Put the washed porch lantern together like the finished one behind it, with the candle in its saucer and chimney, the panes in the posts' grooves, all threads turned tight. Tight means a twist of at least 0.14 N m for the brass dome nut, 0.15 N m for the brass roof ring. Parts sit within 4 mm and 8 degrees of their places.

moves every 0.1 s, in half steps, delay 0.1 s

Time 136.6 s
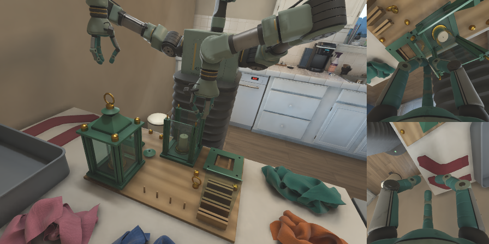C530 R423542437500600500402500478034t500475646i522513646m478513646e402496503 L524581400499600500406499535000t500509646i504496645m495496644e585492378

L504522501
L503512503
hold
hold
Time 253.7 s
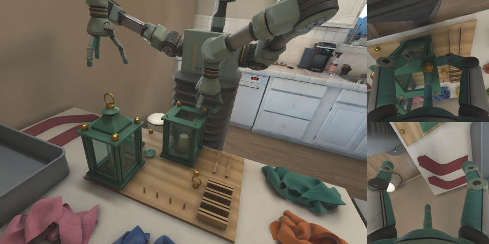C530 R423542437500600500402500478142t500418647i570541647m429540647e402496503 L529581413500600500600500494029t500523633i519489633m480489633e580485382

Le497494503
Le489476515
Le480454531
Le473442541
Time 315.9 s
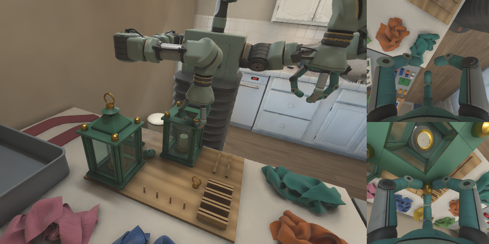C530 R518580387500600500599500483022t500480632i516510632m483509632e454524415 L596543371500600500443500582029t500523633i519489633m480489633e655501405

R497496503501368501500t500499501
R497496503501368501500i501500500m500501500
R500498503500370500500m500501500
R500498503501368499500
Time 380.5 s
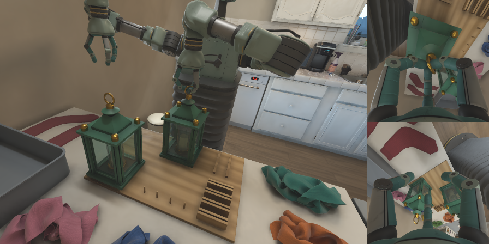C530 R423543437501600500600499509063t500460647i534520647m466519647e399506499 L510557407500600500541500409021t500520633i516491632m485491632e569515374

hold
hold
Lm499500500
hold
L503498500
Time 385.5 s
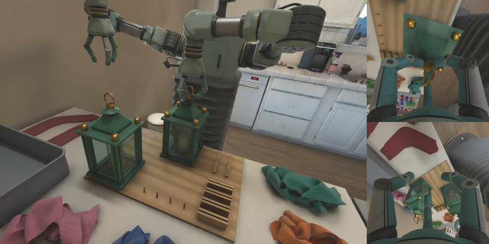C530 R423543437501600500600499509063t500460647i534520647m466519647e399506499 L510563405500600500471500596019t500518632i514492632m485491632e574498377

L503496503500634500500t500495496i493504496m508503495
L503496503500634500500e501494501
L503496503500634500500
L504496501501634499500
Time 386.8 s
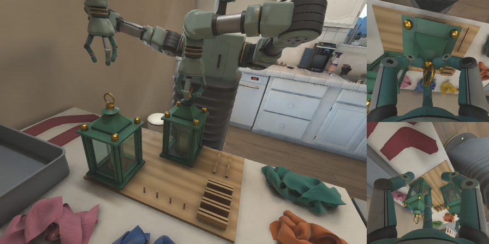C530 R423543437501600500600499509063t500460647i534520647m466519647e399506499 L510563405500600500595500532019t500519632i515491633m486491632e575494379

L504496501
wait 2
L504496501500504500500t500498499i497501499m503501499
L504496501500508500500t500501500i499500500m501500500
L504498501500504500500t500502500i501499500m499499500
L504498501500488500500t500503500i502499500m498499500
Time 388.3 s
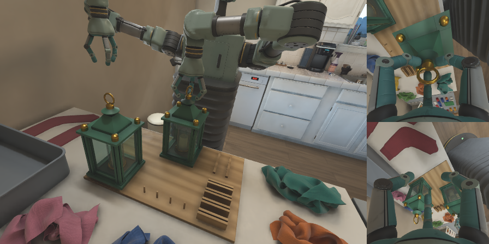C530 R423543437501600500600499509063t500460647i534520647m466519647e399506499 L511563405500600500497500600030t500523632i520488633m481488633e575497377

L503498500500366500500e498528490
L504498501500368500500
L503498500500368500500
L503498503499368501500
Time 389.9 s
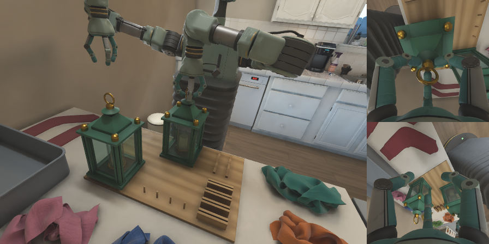C530 R423543437501600500600499509063t500460647i534520647m466519647e399506499 L511563405500600500521500402030t500523632i520488633m480488633e572516373

L501498501500368500500e489540498
L503498500500368500500t500496500i496502500m503502500
L503498500500366500500t500495500i496503500m504503500
L504498501499374499500i496503500m504503500
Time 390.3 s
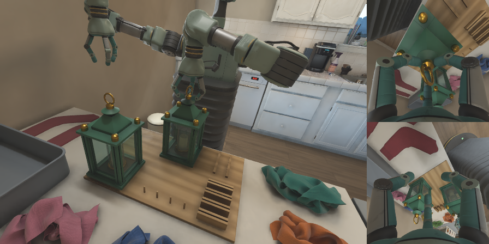C530 R423543437501600500600499509063t500460647i534520647m466519647e399506499 L510563405500600500586500449024t500520632i518490633m482490633e570523373

L503498503500414500500t500496501i496503500m504503500
L503498503500466500500i500500499m500501500
L503498503500534500500t500501499i497501498m502502498
L504498501500588500500t500498497i494502496m505503496
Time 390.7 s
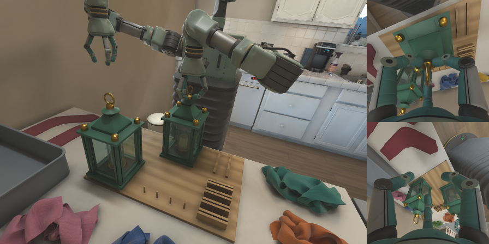C530 R423543437501600500600499509063t500460647i534520647m466519647e399506499 L511563405500600500597500477021t500518633i517491633m484491633e569525373

L501498501500622500500t500496496i491504495m509505495
L503496500500632500500i492505495e511470500
L504496501500634500500m508503496
L504496501500634500500i493505496
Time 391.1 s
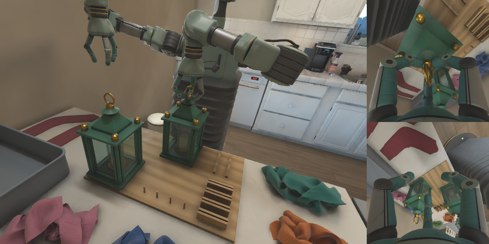C530 R423543437501600500600499509063t500460647i534520647m466519647e399506499 L510563405500600500553500415019t500518632i515491632m485492632e571519373

L504496501500634500500
L501496501501634501500i494506496
L501496501501634501500
L504496501500634500500
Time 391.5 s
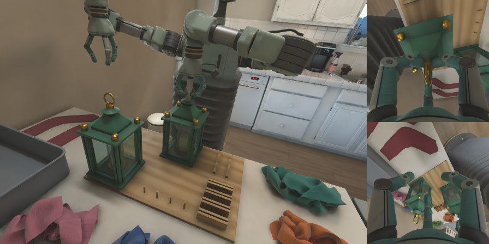C530 R423542437501600500600499509063t500460647i534520647m466519647e399506499 L510563405500600500472500404019t500518632i515491632m485492632e573512373

L504496501499632501500
L504496501499632501500
L501498501500634500500
L503498500500634500500e500480506
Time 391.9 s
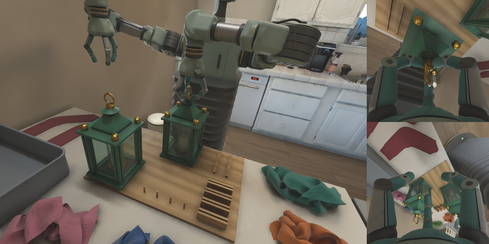C530 R423543437501600500600499509063t500460647i534520647m466519647e399506499 L511563405500600500415500447019t500518632i515492632m485492632e574508374

L503496500500634500500
L504496501501634501500
L503496503500634500500
L503496503500634500500
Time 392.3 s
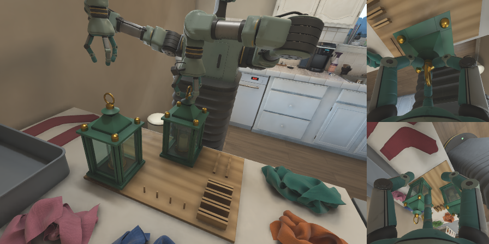C530 R423543437501600500600499509063t500460647i534520647m466519647e399506499 L511563405500600500404500528019t500518632i515492632m485492632e574503375

L501496501500634500500
L501496501500634500500
L503496500500634500500
L503496503500634500500
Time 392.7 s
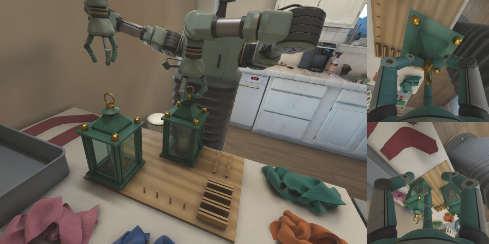C530 R423542437501600500600499509063t500460647i534520647m466519647e399506499 L510563405500600500466500594019t500518632i516492632m485492632e575498377

L503498503500634500500
L503498503500634500500
L504496501500634500500
L504496501501634499500
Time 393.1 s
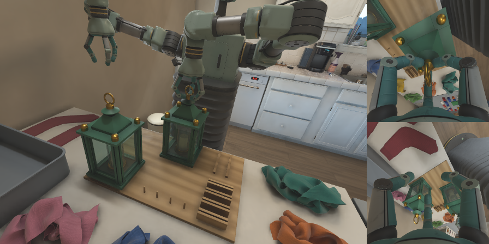C530 R423543437501600500600499509063t500460647i534520647m466519647e399506499 L510564405500600500538501593019t500518632i516492632m485492632e575496378

L503496503501634499500
L503498503500626500500
L503498503500586500500
L504496501500542500500t500495497i494506496
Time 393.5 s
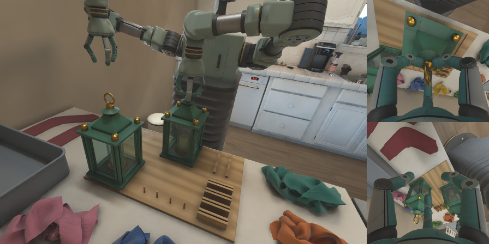C530 R423543437501600500600499509063t500460647i534520647m466519647e399506499 L510564405500600500595500532019t500518632i516492632m486492632e575493379

L504496501500512500500t500496498i495505497m505502497
Lt500497498i497504497m504501498
Li496504497
Lt500498498i497503497m503501498
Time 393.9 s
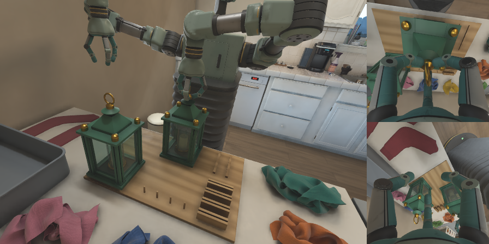C530 R423543437501600500600499509063t500460647i534520647m466519647e399506499 L510564405500600500596500527020t500518632i516492633m486491632e575493379

L503498503500504500500t500499499i498501499m501501499
L503498503500506500500t500501500i500499500m499500500
L504498501500502500500t500502500i501499500m498499500
L504496501500490500500t500503500i503499500m497499500
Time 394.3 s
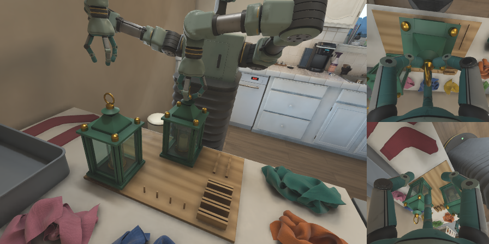C530 R423543437501600500600499509063t500460647i534520647m466519647e399506499 L510564405500600500597500525022t500519632i517491633m484491632e575493379

L504498501500450500500t500504500i503499500m497498500e498512496
L501498501499406501500t500502500i503499500m498499500
L501498501499378501500m498499500
L503498503500368500500i501499500
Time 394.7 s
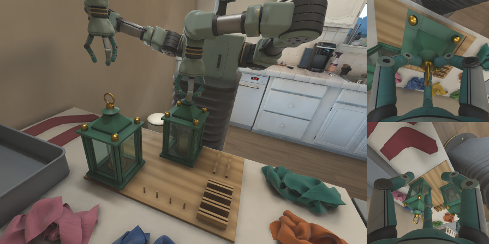C530 R423543437501600500600499509063t500460647i534520647m466519647e399506499 L510564405500600500581500558028t500523632i520490633m482489632e575494379

L504498501500366500500t500500501i500499500
L501498501500366500500
L503498500500366500500
L503498503499366501500e498524490
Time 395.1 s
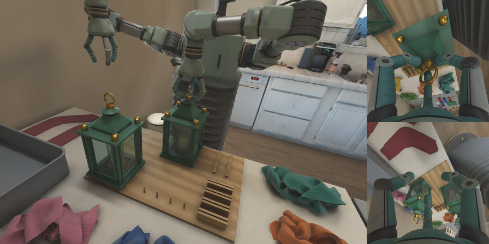C530 R423542437501600500600499509063t500460647i534520647m466519647e399506499 L510564405500600500501500600030t500523633i520489633m481489632e575497377

L504496501499366501500
L503498503500368500500
L503498500500368500500
L503498503500366500500
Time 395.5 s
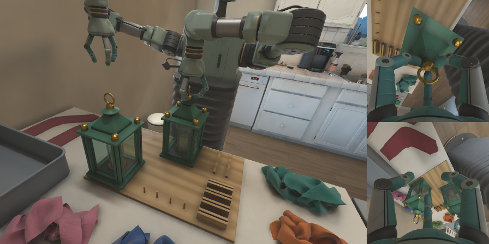C530 R423543437501600500600499509063t500460647i534520647m466519647e399506499 L511563405500600500427500568030t500523633i520489633m481489632e574501376

L503498503499366501500
L503498503499366501500
L503498500500366500500
L504498501500366500500
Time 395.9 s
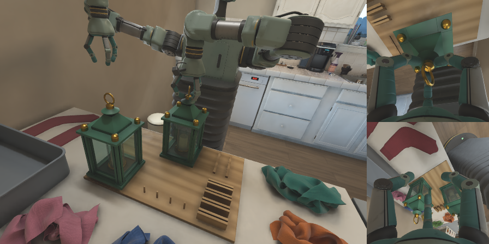C530 R423543437501600500600499509063t500460647i534520647m466519647e399506499 L511564405500600500400500501030t500523633i520489633m481489632e574503375

L501498501500366500500e493532493
L503498503500368500500
L503498503500368500500
L503498503500366500500
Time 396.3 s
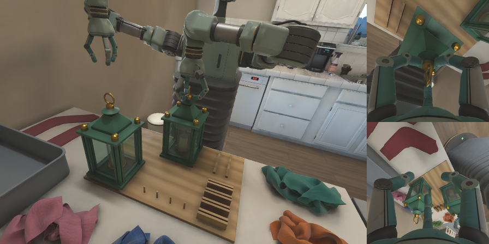C530 R423543437501600500600499509063t500460647i534520647m466519647e399506499 L511563405500600500440500420030t500523633i520489633m481489632e573510374

L503498503500366500500
L503498503500366500500
L501498501500366500500e490538496
L501498501500366500500
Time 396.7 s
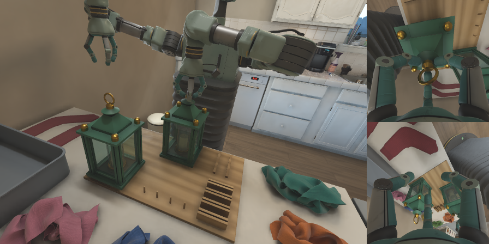C530 R423542437501600500600499509063t500460647i534520647m466519647e399506499 L510563405500600500520500402030t500523633i520489633m481489632e572515373

L503498500500366500500
L504496501499368499500t500496500i496502500m503502501
L504498501500368500500t500495500i495502500m504502501
L503498503500374500500t500495500i495502500m504502500
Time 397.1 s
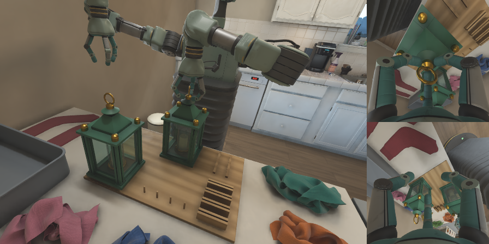C530 R423543437501600500600499509063t500460647i534520647m466519647e399506499 L511563405500600500580500440026t500521633i519490633m482490633e571520373

L501498501500412500500t500496500i495503500m505503500
L501498501500464500500t500499499i500500499m501501499
L501498501500534500500i496502497m503502497e500496500
L503498503499590501500t500497497i493503495m505503496
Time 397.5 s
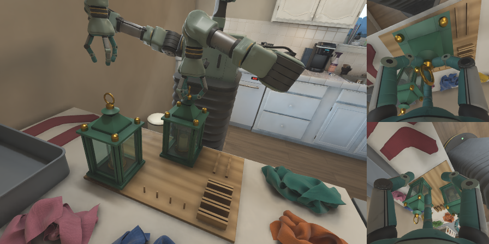C530 R423542437501600500600499509063t500460647i534520647m466519647e399506499 L510563405500600500598500482021t500518633i517491633m484491633e569524373

L504498501499622501500
L504496501500632500500
L504496501500634500500i494504496m507503496
L504496501500634500500t500496498i493504496m508503496
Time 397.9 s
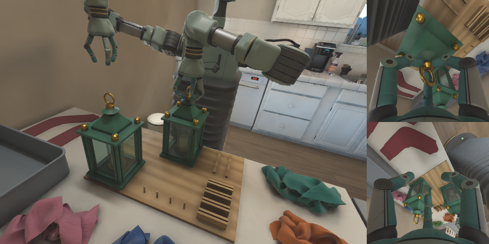C530 R423543437501600500600499509063t500460647i534520647m466519647e399506499 L510564405500600500561500421019t500518632i515491632m484492632e571520373

L503496500500634500500i493505495m509504495
L503496500500634500500e504472504
L503496503500634500500t500496497
L504496501500632500500
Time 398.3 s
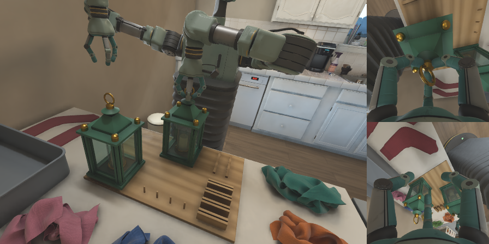C530 R423543437501600500600499509063t500460647i534520647m466519647e399506499 L510564405500600500472500404019t500517632i515492632m485492632e573512373

L504496501500632500500
L504496501500634500500m508503496
L503496503500634500500
L501496501500634500500
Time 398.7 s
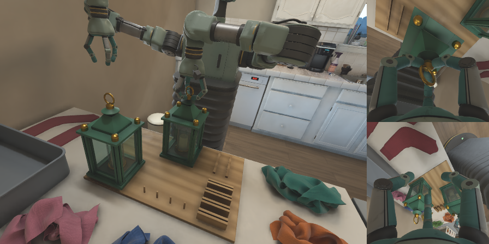C530 R423542437501600500600499509063t500460647i534520647m466519647e399506499 L511564405500600500415500448019t500517632i515492632m485492632e574508374

L503496500500634500500
L503496500500634500500
L504496501500634500500
L504496501500634500500
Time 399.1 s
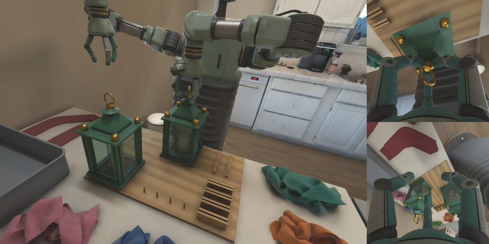C530 R423542437501600500600499509063t500460647i534520647m466519647e399506499 L511564405500600500408501538019t500518632i515492632m485492632e574501376

L503496503501634501500e502488504
L501496501501634501500
L501496501500634500500
L503496500500634500500
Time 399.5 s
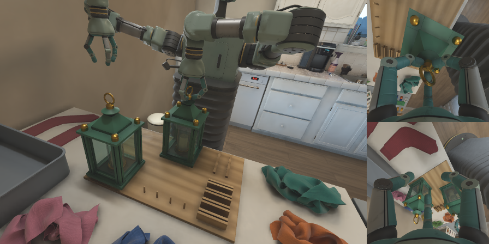C530 R423543437501600500600499509063t500460647i534520647m466519647e399506499 L511564405500600500457500590018t500518632i515492632m485492632e575499376

L503496503500634500500
L503496503500634500500
L503496503500634500500
L504496501500634500500
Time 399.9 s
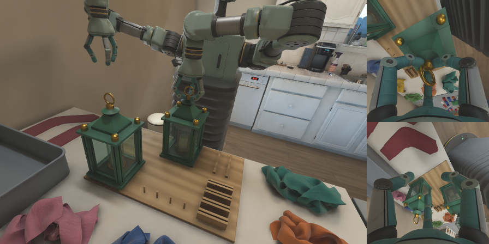C530 R423543437501600500600499509063t500460647i534520647m466519647e399506499 L510564405500600500538500592018t500518632i515492632m485492632e575496378

L503496503501634501500
L501496501500626500500
L503496503500586500500
L503496503500542500500
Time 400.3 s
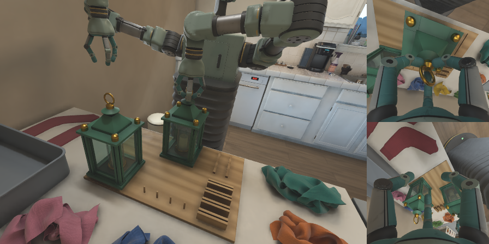C530 R423543437501600500600499509063t500460647i534520647m466519647e399506499 L510564405500600500593500537019t500518632i515492632m485492632e575493379

Lt500497499i494504496m506502497
L504496501500502500500t500498499i495504496m505501497
hold
Lt500498499i496503497m504501498
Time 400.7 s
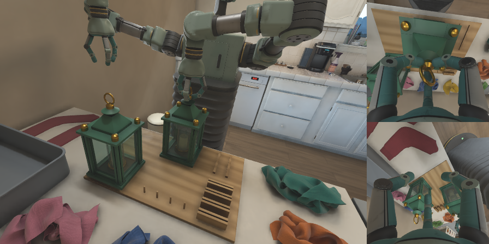C530 R423543437501600500600499509063t500460647i534520647m466519647e399506499 L510564405500600500596500527019t500518632i516492632m485492632e575493379

L504496501500504500500t500499499i498501499m502501499
L503496503500506500500t500501500i500499500m499500500
L503496503500502500500t500502500i502499500m498499500
L501496501500490500500t500503500i503499500m497499500
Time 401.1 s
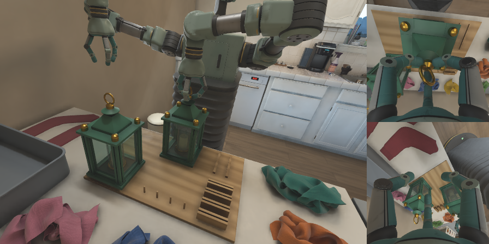C530 R423543437501600500600499509063t500460647i534520647m466519647e399506499 L511564405500600500597500525021t500519632i517491633m484491633e575493379

L503498500500450500500t500504500m497498500
L503498500499406501500t500502500i502499500
L504498501499378501500t500501500i501499500
L503498503499368501500i501499500m499499500
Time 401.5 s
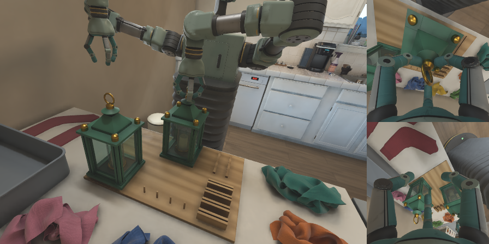C530 R423543437501600500600499509063t500460647i534520647m466519647e399506499 L511564405500600499575500566028t500522632i520490633m481489633e575493379

L503498503501366501500e498524490
L503498503501366501500i500499500
L503498500500366500500t500501501
L504498501500366500500
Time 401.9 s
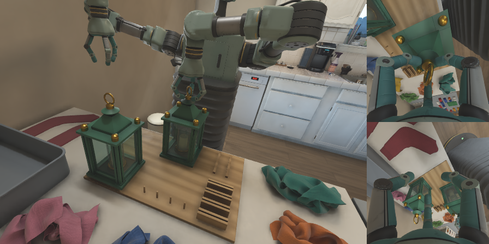C530 R423542437501600500600499509063t500460647i534520647m466519647e399506499 L511564405500600500512500599029t500522632i520489633m480489633e575496377

L501496501499368501500
L503498503499368501500
L503498503500366500500
L504498501500366500500
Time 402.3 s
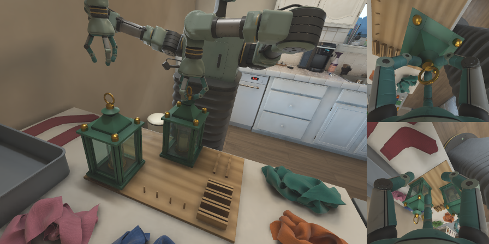C530 R423543437501600500600499509063t500460647i534520647m466519647e399506499 L510564405500600500434500576030t500523633i520489633m480489633e575499376

L503498500500366500500
L503498500500366500500e495528493
L503496503500366500500
L503498503500366500500
